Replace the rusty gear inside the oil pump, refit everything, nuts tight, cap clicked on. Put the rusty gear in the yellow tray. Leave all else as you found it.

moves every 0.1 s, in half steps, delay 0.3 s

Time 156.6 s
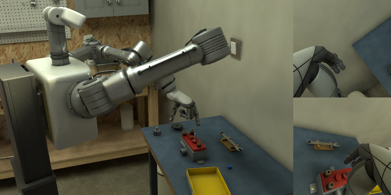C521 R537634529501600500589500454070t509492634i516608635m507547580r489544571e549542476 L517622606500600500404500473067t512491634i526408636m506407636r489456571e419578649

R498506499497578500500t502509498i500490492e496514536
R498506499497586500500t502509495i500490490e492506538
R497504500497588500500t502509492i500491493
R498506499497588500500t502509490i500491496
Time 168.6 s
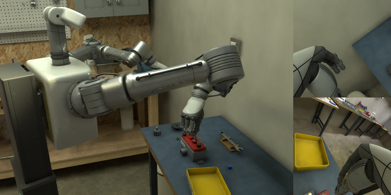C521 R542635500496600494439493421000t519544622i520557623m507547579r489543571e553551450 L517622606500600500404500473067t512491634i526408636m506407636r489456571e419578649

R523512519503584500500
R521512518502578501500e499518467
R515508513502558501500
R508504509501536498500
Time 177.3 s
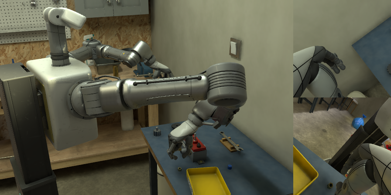C521 R528650488494600498406493466010t517532622i518569623m507547574r489545566e551558431 L517622606500600500404500473067t512491634i526408636m506407636r489456571e419578649

R538480600499562502500m500500502
R541494606500566500500r500500501
R541498606501568498500
R540498602503566500500e510506535
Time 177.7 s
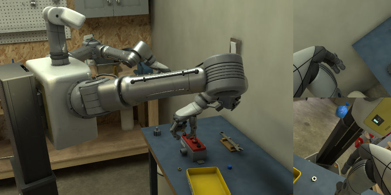C521 R534637504493600500400493501010t517533622i518569623m507547579r489543571e550553433 L517622606500600500404500473067t512491634i526408636m506407636r489456571e419578649

R538498595503562500500e510508535
R530502576501550498500e508508528
R518508550503534497500
R508508525504518498500
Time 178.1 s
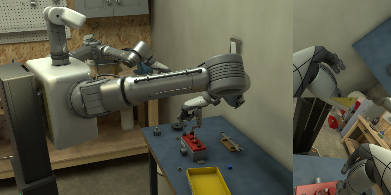C521 R542637523493600502409493540009t517533622i518569623m507547580r489543571e552554438 L517622606500600500404500473067t512491634i526408636m506407636r489456571e419578649

hold
hold
hold
hold
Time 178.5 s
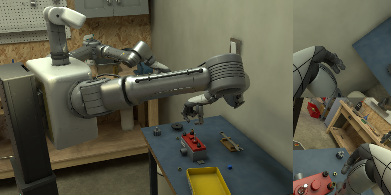C521 R546638532494600504419493558009t517533622i518569623m507547580r489543571e553555442 L517622606500600500404500473067t512491634i526408636m506407636r489456571e419578649

R499510502498496499500
R497524500498492499500
R497536500500490500500
R497540500500490500500
R498534499
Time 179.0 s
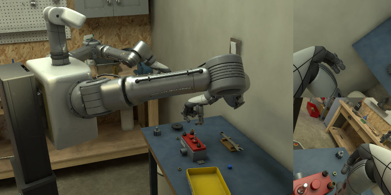C521 R546639532494600504419493558009t517533622i518569623m507547580r489543571e553556442 L517622606500600500404500473067t512491634i526408636m506407636r489456571e418578649

R498524499t500502500i500499500
R497512500t501505500i500496500
Rt501505500
R498498499t501505500i501495500
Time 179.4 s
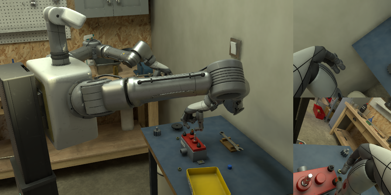C521 R546647532494600504415493553009t517533622i518569623m507547580r489543571e555561446 L517622606500600500404500473067t512491634i526408636m506407636r489456571e419578649

Rt500500499i500495500
Ri500495500
Rt500503499i500499499
Rt501508499i501496498m500500498r500500498
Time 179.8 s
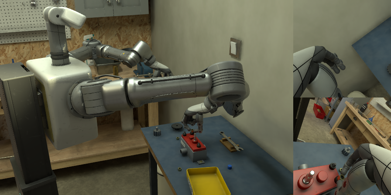C521 R546648532494600504415493553003t517537623i519564624m507547580r489543571e555561446 L517622606500600500404500473067t512491634i526408636m506407636r489456571e419578649

Rt501511497i501493496m500500496r500500497
R497498500500496500500t501511497i502491496r500500497
R496498499500476500500t501510497m500500497r500500497
R494496500500452500500t501510497m500500497r500500497
R494496500500440500500t501510497m500500497r500500497
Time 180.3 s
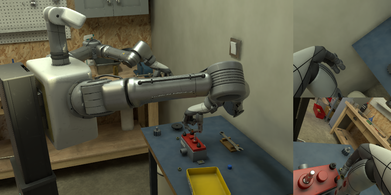C521 R546648532494600504415493553000t518539622i519563623m507547577r489543569e555561446 L517622606500600500404500473067t512491634i526408636m506407636r489456571e419578649

R494496500498438499500t501510497m500500497r500500497
R496494499498438499500t501510496m500500497r500501497e502504572
R496492499498442499500
R496488499498462499500t501510497m500500497r500501497
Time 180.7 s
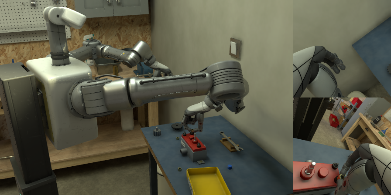C521 R546648532493600502403493522000t518539622i520563623m507547573r489543565e556563456 L518622606500600500404500473067t512491634i526408636m506407636r489456571e419578649

R499482502
R502476510499504502500
R508476525500514500500t501510496m500501498r500502499
R514486546500524500500
